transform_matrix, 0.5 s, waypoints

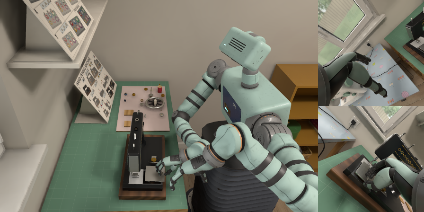R 432 106 75, 34 -6 -94, 92 -17 34, 14, tips 12 25 104, 20 49 105, 5 53 105. L 413 363 343, 0 0 -100, -100 0 0, 81, tips 13 10 103, 18 -89 104, 3 -90 105. Base. Camera 604 809 966, -16 -79 -59, -98 18 3
right matrix: 0.180 0.924 0.336 0.432 0.984 -0.170 -0.058 0.106 0.003 0.341 -0.940 0.075; gripper: 0.014; thumb: 0.012 0.025 0.104; index: 0.020 0.049 0.105; middle: 0.005 0.053 0.105
left matrix: 0.001 -1.000 -0.004 0.413 -1.000 -0.001 -0.002 0.363 0.002 0.004 -1.000 0.343; gripper: 0.081; thumb: 0.013 0.010 0.103; index: 0.018 -0.089 0.104; middle: 0.003 -0.090 0.105
base: 0.000 0.000 0.000

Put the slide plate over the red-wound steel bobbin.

right matrix: 0.171 0.928 0.331 0.436 0.985 -0.152 -0.084 0.106 -0.028 0.341 -0.940 0.069; gripper: 0.000; thumb: 0.013 0.039 0.100; index: 0.019 0.045 0.104; middle: 0.005 0.045 0.102
left matrix: 0.001 -1.000 -0.004 0.413 -1.000 -0.001 -0.001 0.363 0.001 0.004 -1.000 0.343
